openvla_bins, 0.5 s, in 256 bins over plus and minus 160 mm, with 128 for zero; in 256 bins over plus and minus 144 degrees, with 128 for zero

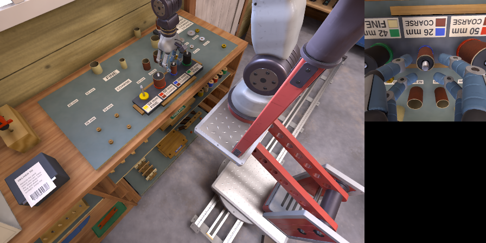R -52 -259 769, -1 49 87, -66 65 -37, 42, tips 19 -29 146, 18 30 147, -18 22 145, -18 -23 146. Base. Camera 1444, 1 -49 -87

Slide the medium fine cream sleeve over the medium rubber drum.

126 119 113 128 128 129 80 128 128 128 128 127 128 128 129 128 128 127 128 128 128 128
